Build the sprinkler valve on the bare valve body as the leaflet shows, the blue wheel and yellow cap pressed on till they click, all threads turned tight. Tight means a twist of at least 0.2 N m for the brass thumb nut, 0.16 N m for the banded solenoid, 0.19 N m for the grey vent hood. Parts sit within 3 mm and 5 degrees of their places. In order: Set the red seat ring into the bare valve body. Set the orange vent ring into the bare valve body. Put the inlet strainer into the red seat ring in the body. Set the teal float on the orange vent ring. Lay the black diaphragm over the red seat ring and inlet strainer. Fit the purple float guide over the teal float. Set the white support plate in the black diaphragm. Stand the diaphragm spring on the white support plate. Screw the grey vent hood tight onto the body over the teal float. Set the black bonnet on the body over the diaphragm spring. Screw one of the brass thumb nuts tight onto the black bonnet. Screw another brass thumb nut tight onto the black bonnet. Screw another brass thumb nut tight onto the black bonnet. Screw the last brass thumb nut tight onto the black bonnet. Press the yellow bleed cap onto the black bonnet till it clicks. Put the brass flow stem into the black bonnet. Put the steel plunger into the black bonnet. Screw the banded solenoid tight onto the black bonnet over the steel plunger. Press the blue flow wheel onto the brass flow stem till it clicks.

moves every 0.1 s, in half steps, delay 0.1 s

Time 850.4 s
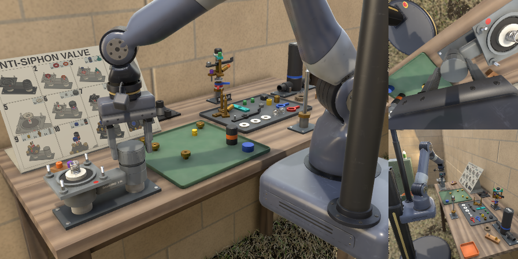C522 R463590435500600500411500453064e532482438

R502498501500390500500
R502498501502390501500
R502500501502416501500
R502498501500460500500
hold
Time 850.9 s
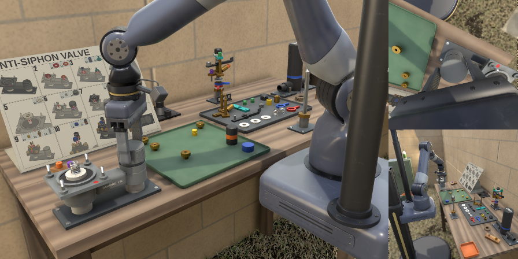C522 R463590435500600500478500402064e532482438

hold
R502500501500502500484
hold
hold
hold
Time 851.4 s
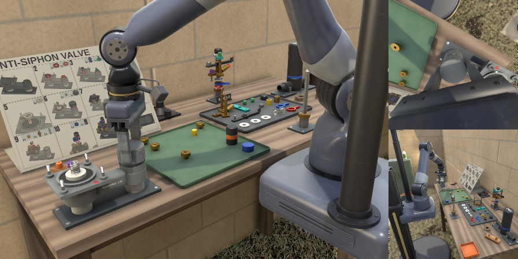C522 R463590435500600500483500402058e532482438

R502498501500524500500
R502498501500570500500
R502498501500600500500
R503498503500608500500
R503498503499608502500
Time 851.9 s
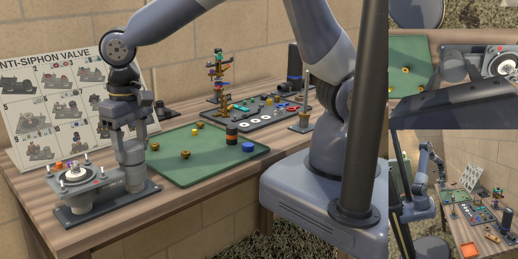C522 R463590435500600500434500425057e532482438

R503498503499612502500
R503498503499612502500
R505498504499608502500
R505498504501610503500
R505498504502610501500
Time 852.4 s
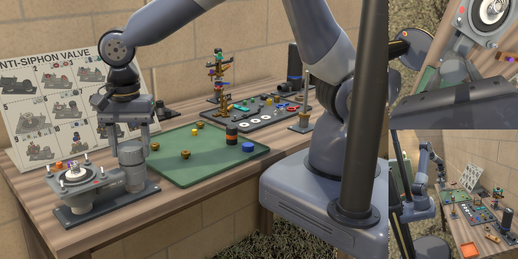C522 R462590435501600499402501519057e532482438

R505498504502612501500
R507498505502610501500
R507498503502610501500
R507498503502608501500
R507498503502608501500
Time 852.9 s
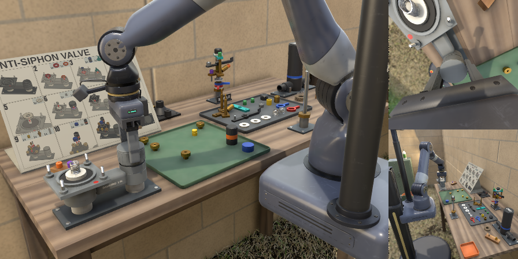C522 R462590435500600499468501595057e531482438

R507498503502610501500
R508498501502608501500
R508498501500610500500
R508498501500610500500
R508498501500608500500
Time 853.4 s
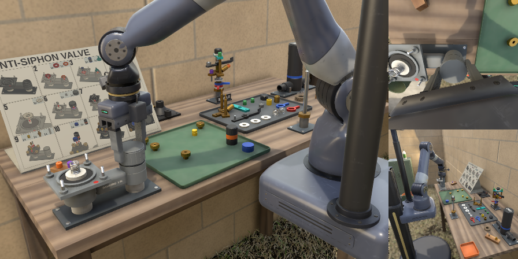C522 R462590435500600499566501575057e532482438

R507498499500612500500
R507498499500610500500
R507498499500610500500
R505498498500608500500
R505498498500610500500
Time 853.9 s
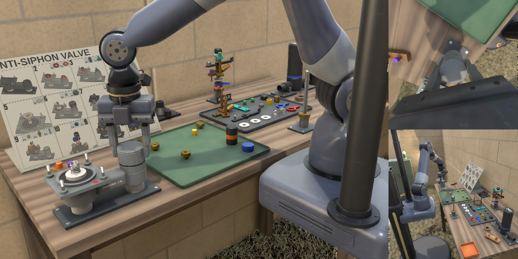C522 R462590435500600500598500481057e532482438

R504498500500610500500
R504498500500610500500
R503498499501608503500
R503498499502584501500
R502498501502540501500
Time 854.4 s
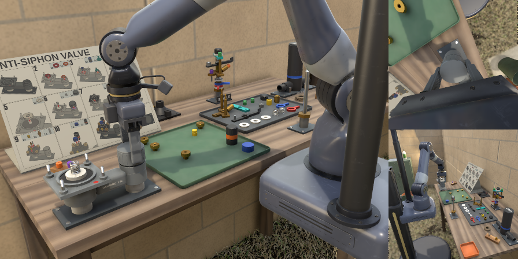C522 R463591435500600500535500406057e532482438

hold
R502498501
hold
R502498501502500501510
R502498501502500501507
hold
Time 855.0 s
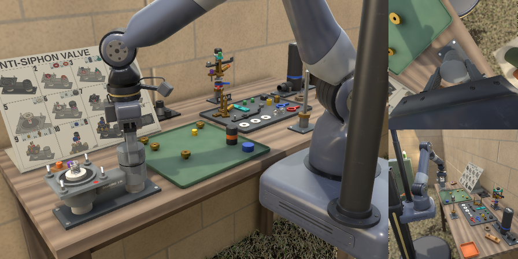C522 R463591435500600500526500403063e531482438

hold
R502500501500476500500
R502500501500434500500
R502498501500406500500
R502498501500396500500
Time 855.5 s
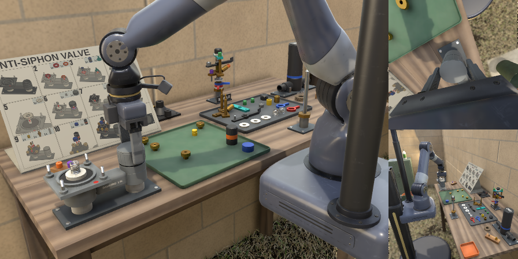C522 R463591435500600500547500412064e531482438

R502498501500394500500
R502498501500394500500
R502498501500396500500
R502500501500394500500
R502500501501394498500
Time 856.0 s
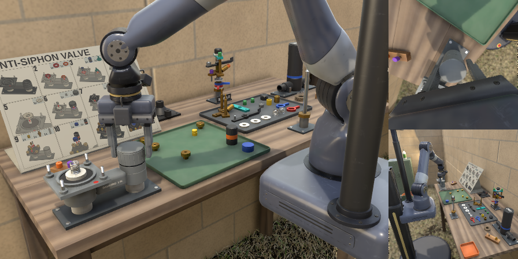C522 R463591435500600500600500502064e532482438

R502498501501394498500
R502498501500394500500
R502498501500396500500
R502498501500418500500
R503498499500460500500
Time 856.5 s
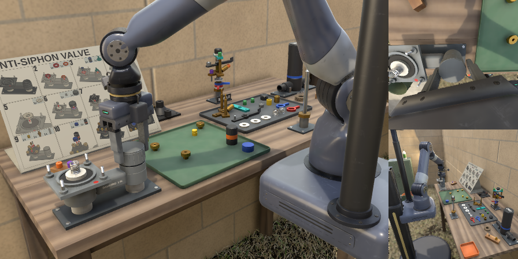C522 R463590435500600500554500584064e532482438

hold
R502500501
R502500501500502500484
hold
R502498501
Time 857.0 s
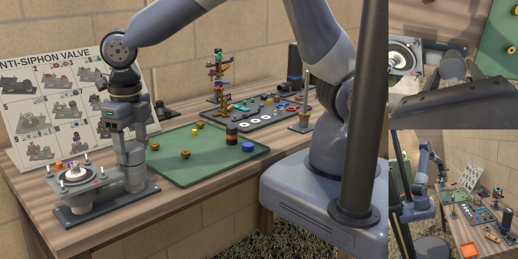C522 R463591435500600500546500589064e532482438

hold
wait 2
R501498503500524500500
R501498503500566500500
R501498503500596500500
R501498503500606500500
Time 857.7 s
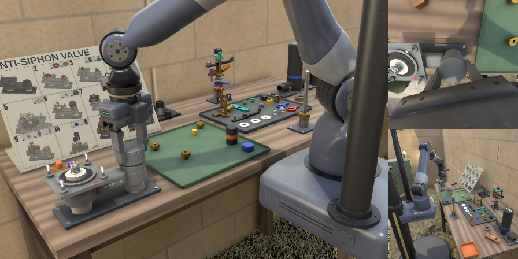C522 R463591435500600500565500576057e532482438

R503498503499606502500
R503498503499608502500
R503498503499608502500
R505498504499606502500
R505498504499582502500
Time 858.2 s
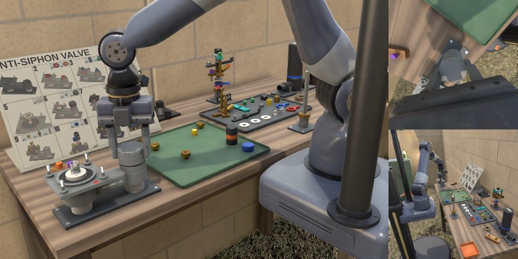C522 R462591435500600500599500487057e531482438

R505498504501540503500
R505498504502512501500
hold
hold
R505498504502544501500
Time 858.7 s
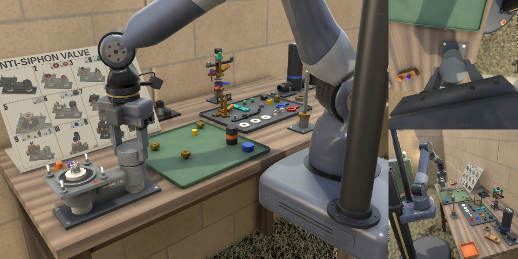C522 R462591435500600500587500451057e531482438

R505498504501590503500
R507498503501606503500
R507498503502598501500
R507498503502560501500
R507496503502522501500
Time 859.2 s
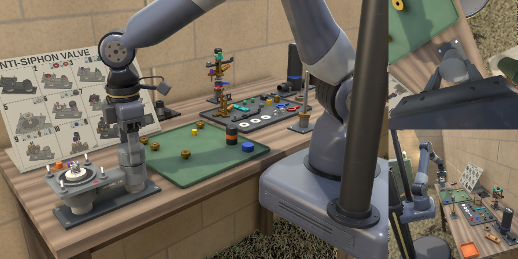C522 R462591435500600500535499406057e531482438

hold
hold
R508496501502502501510
R508496501502502501507
hold
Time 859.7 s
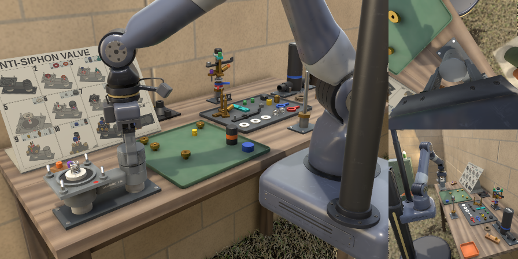C522 R462591435500600500526500403062e531482438

R500500500
hold
hold
hold
R502498501500454500500
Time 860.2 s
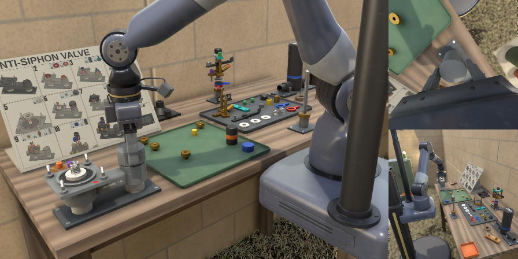C522 R463591435500600500525500403064e532482438

R502498501501406498500
R502498501501390498500
R502500501500390500500
R502500501500390500500
R502498501500398500500
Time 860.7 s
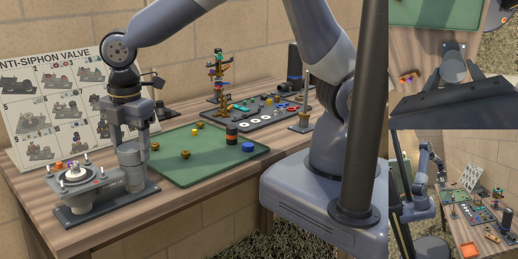C522 R463591435500600500590500457064e532482438

R502498501500438500500
hold
hold
R502498501500500500484
hold
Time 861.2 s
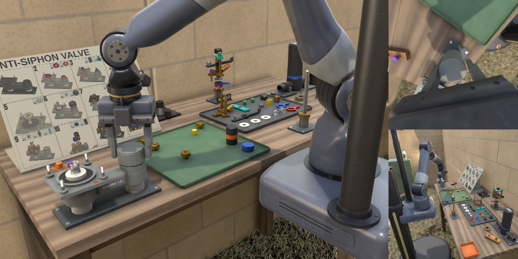C522 R463591435500600500600500494064e532482438

hold
hold
R504500500500508500500
R504500500498546499500
R504500500498588499500
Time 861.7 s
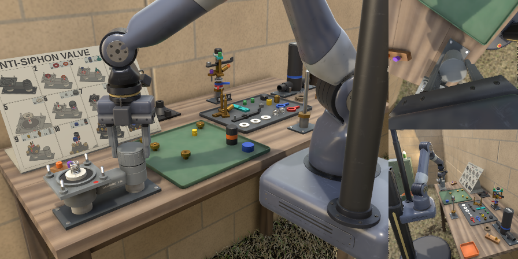C522 R462591435499600500600501492058e532482438

R504500500500606500500
R504498500500610500500
R504498500499612502500
R504498502499604502500
R504498502499564502500
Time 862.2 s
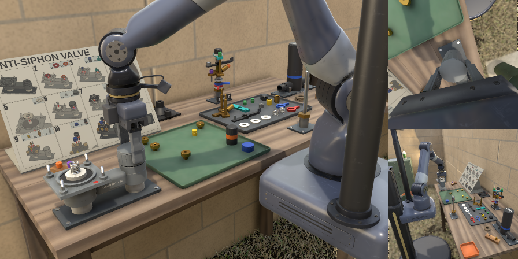C522 R462591435500600500552500414058e531482438

hold
hold
hold
R504498500500502500510
R504498500500502500507
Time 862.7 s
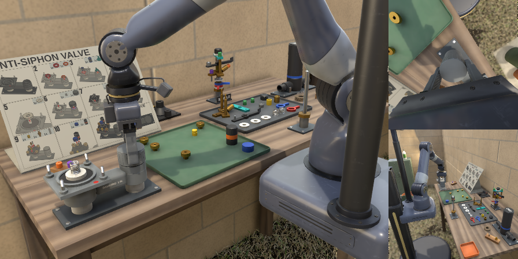C522 R462591435500600500526500403058e531482438

R502498501499500502500
hold
hold
hold
R502498501500454500500
R502498501500408500500
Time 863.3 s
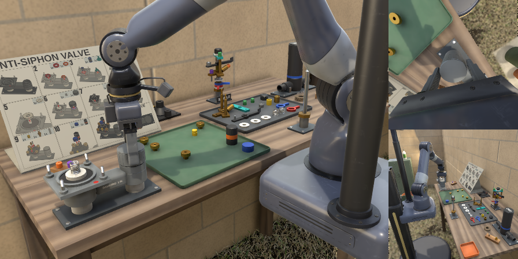C522 R463591435500600500526500403065e532482438

R502498501500392500500
R502500501500390500500
R502500501500392500500
R502498501500392500500
R502498501500390500500
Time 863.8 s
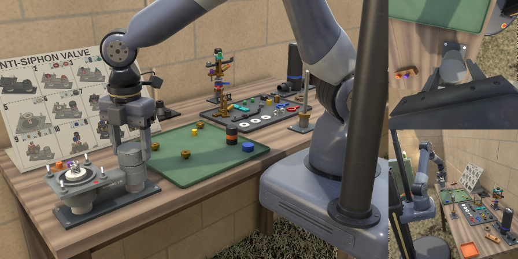C522 R463591435500600500594500466065e532482438

R502498501501392498500
R502500501501392498500
R503500499500392500500
R502498501500392500500
R502498501500390500500
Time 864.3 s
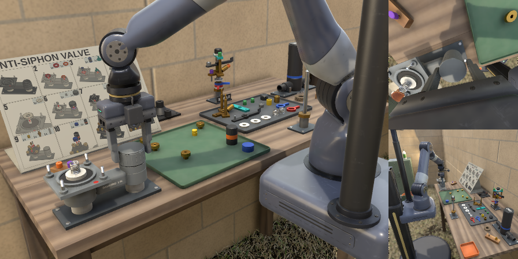C522 R463591435500600500577500563065e531482438

R502498501500390500500
R502498501500392500500
R502498501500392500500
R502500501500400500500
R502500501500438500500
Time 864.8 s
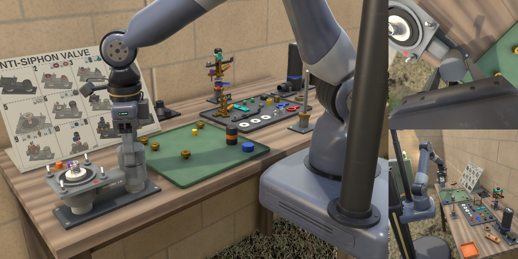C522 R463591435500600500484500599065e532482438

R502498501500478500500
R502498501
R502498501500500500483
hold
hold
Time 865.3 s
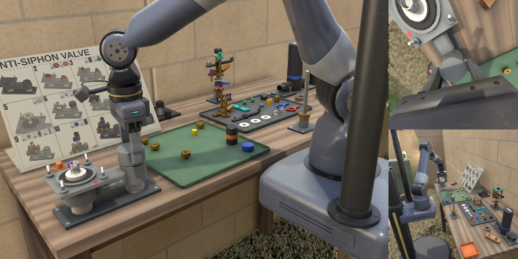C522 R463591435500600499457501590061e532482438

hold
R503500499500508500500
R503500499500548500500
R502500501500588500500
R502500501500606500500
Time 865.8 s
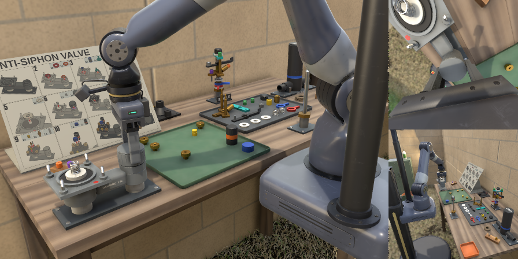C522 R463591435500600500464500593058e531482438

R502500501500608500500
R502500501500610500500
R502498501500608500500
R502498501500608500500
R503498503501608503500
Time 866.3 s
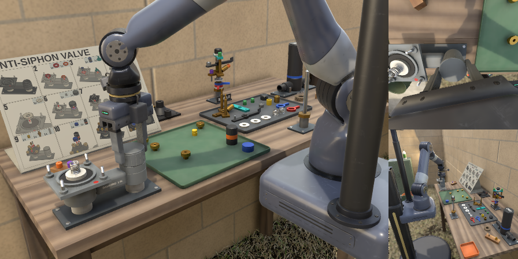C522 R463591435500600500559500581058e531482438

R503498503501610503500
R503498503499610502500
R503498503499610502500
R505498504502608501500
R506498502501608503500
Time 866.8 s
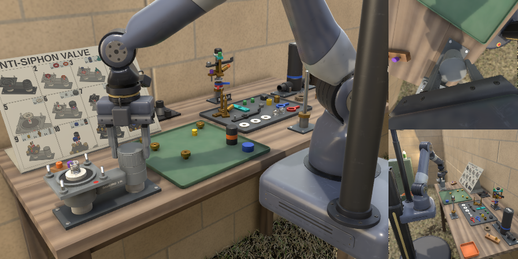C522 R462591435500600500598500480058e531482438

R506498502501610503500
R506498502502610501500
R506496502502602501500
R506496502502562501500
R506496502502522501500
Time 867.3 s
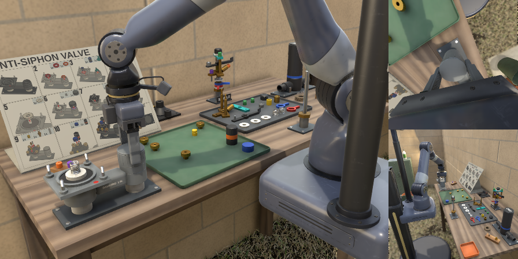C522 R462591435500600500543499410058e531482438

hold
hold
R507496503502500501510
R507496503502500501506
hold
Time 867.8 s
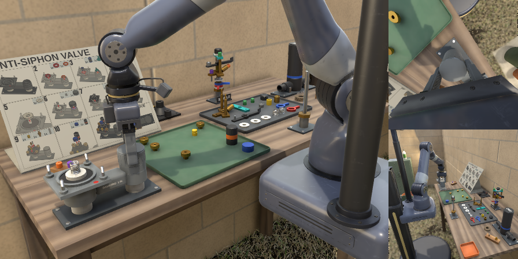C522 R462591435500600500526499403061e531482438

hold
hold
hold
R500500500500454500500
R500500500500408500500
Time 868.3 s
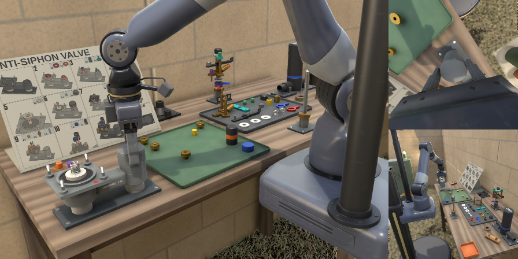C522 R463591435500600500530500405064e532482438

R500500500500392500500
R502498501500390500500
R502498501500390500500
R502500501501390498500
R502500501501392498500
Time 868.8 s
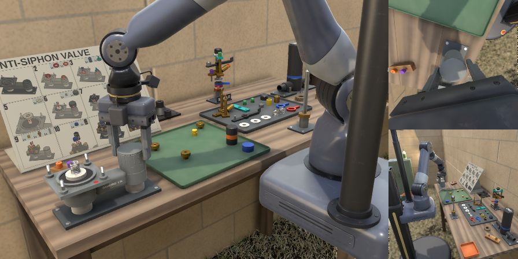C522 R462591435500600500594500467064e531482438

R503500499500392500500
R502498501500388500500
R502498501500390500500
R502498501500392500500
R502498501501390498500
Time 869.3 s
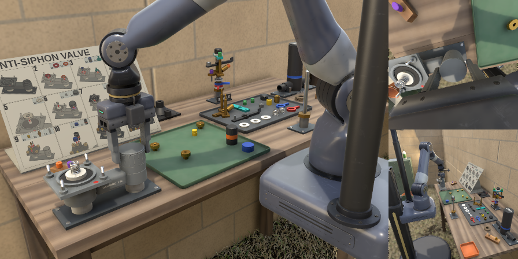C522 R462591435500600500577500564064e531482438

R502498501501388498500
R502500501500388500500
R502500501500392500500
R502498501500392500500
R502498501500390500500
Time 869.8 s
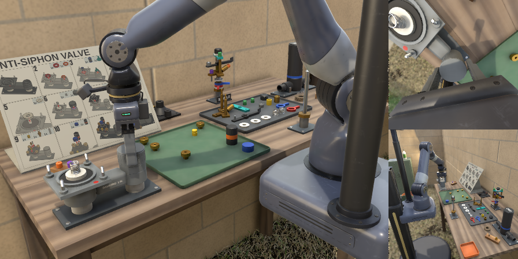C522 R462591435500600500472500596064e531482438

R502498501500390500500
R502500501501390498500
R502500501501398498500
R503498499500436500500
R503498499
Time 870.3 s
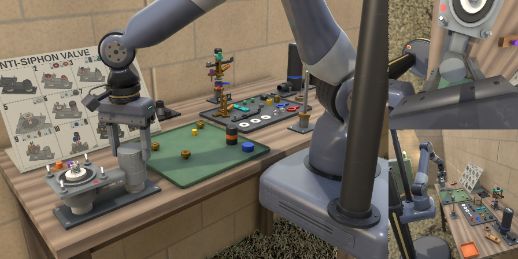C522 R462591435501600500407501537064e531483438

hold
R502500501500500500484
hold
hold
hold
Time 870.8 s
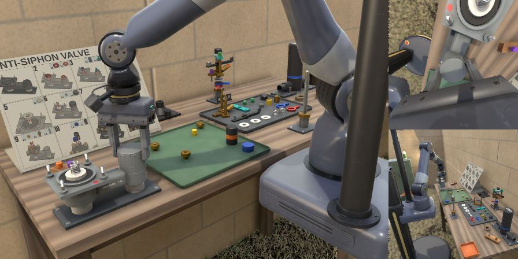C522 R462591435500600500404500527058e531482438

R502498501500508500500
R502498501500546500500
R502498501500588500500
R502498501499610502500
R502498501499614502500
R504498502501620503500
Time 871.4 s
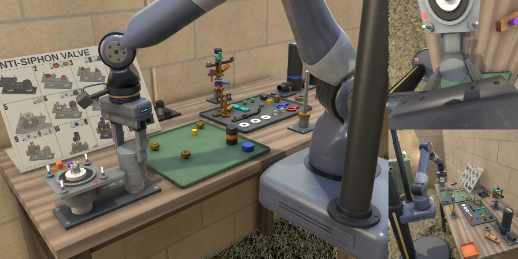C522 R462591435501600500429501571059e531482438

R504498502500618500500
R504498502500620500500
R506498500501618503500
R504498500501618503500
R502498501502612501500
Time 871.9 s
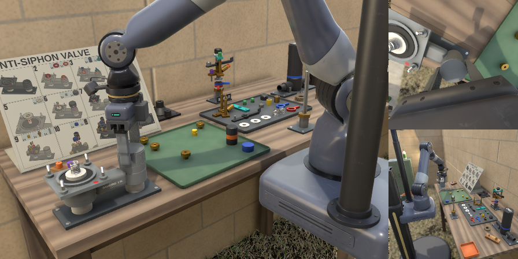C522 R462591435500600500516500599058e531482438

R499498502500572500500
R502498501500530500500
hold
hold
R502498501500506500510
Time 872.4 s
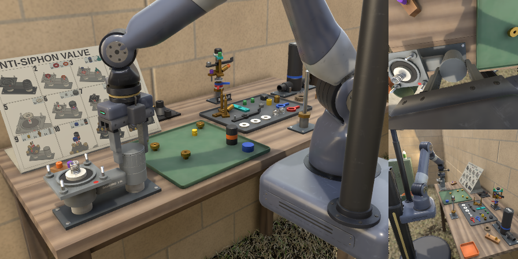C522 R462591435500600500569500572058e531482438

R502498501500506500506
hold
hold
hold
hold
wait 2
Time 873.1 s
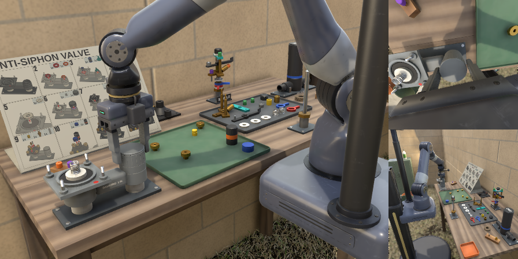C522 R462591435500600500571500571064e531482438

R502472501
R505448504
R514444523500490500500
R524458547500478500500
R533480572500466500500
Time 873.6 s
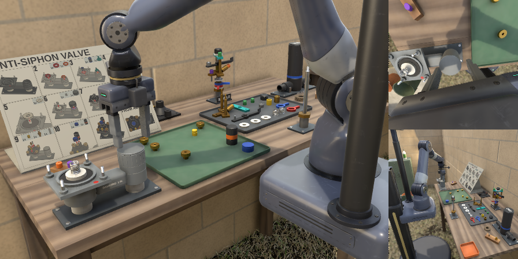C522 R463583437500600500569500573064e536480439

R543502591500456500476
R546512599500452500500
R546512599501452498500
R546510599503452499500
R547510597502452501500
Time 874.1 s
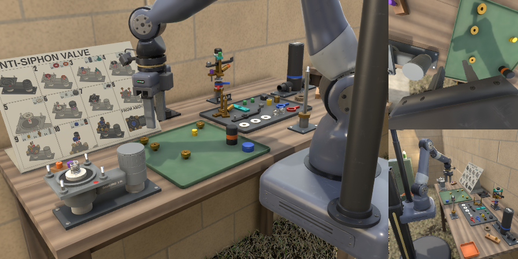C522 R475582463500600499531501595041e543476447

R550510600500452500500
R546510599501452498500
R546512599503452499500
R547512597502452501500
R546510599500452500500
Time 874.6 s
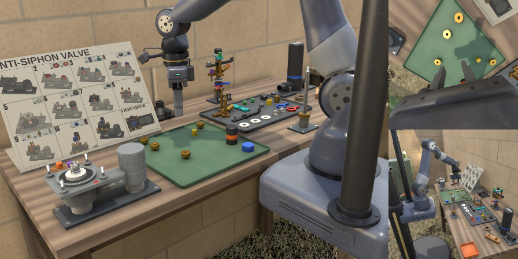C522 R487585488500600500490500600040e547476457

R539510600501454498500
R527510602503458499500
R516512602503462499500
R500512595501470498500
R483510588500476500500
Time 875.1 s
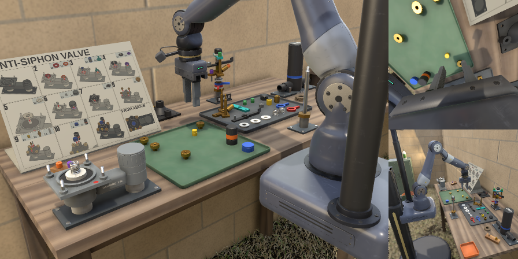C522 R496589518500600500449501586040e547480470

R472508579502484501500
R463508575502490501500
R452506569
R447506565500498500500
R446506562
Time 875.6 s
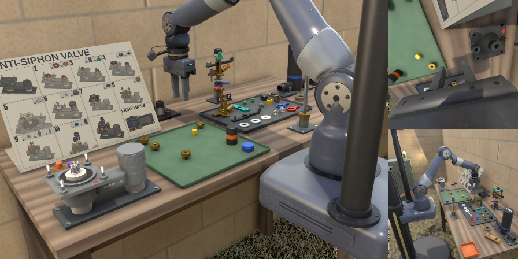C522 R487591538500600499439501579040e538491484

R446508562502500501500
R444506562
R448506559
R459504548
R471502534
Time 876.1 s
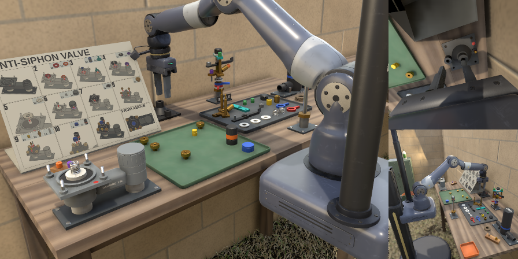C522 R470594556501600499439501579040e527510496

R484500517
hold
hold
hold
R503498499
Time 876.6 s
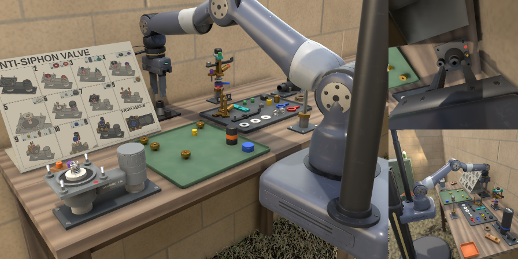C522 R467594560500600500439500579040e524518499

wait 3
R501518503
R501538507
R500542504
R502534501
R503520499
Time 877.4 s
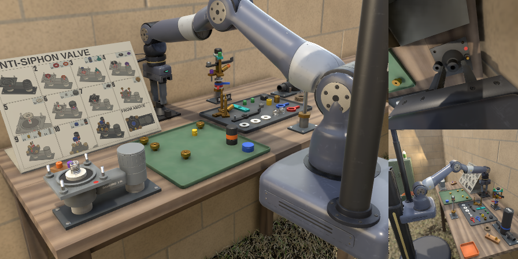C522 R467601561500600500439500579040e523521501

hold
hold
R500498500500500500479
hold
R503498499
